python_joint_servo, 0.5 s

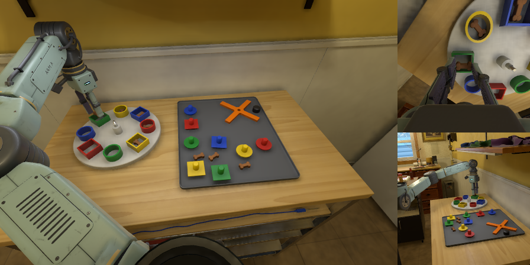R joints -58 102 83 60 -97 -102 39, 794 297 944, 0 0 -100, -67 -75 0, 34. Torso joints 616. Base. Head -7 45. Camera 236 -10 1348, 70 -9 -71, -13 -99 0
arm.servo_j([-1.018, 1.772, 1.441, 1.045, -1.685, -1.780, 0.677])
arm.gripper.move(0.034)
torso.move(0.616)
base.move(0.000, 0.000, 0.000)
head.move(-0.126, 0.793)

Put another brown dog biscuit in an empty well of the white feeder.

arm.servo_j([-1.016, 1.768, 1.442, 1.039, -1.681, -1.779, 0.686])
arm.gripper.move(0.032)
